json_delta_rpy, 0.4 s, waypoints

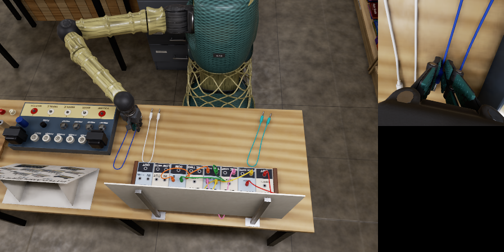R 571 -392 859, -2 1 -100, -20 -98 -1, 12. Base. Camera 1233 19 2160, -46 -10 -88, -8 99 -7

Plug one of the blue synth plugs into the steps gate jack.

{"arm": {"position": {"x": 6.9, "y": 20.4, "z": 105.7}, "rotation": {"roll": -0.3, "pitch": 0.3, "yaw": 1.0}, "grip": 0.00}, "base": {"forward": 0.0, "left": 0.1, "turn_left": 0.0}}
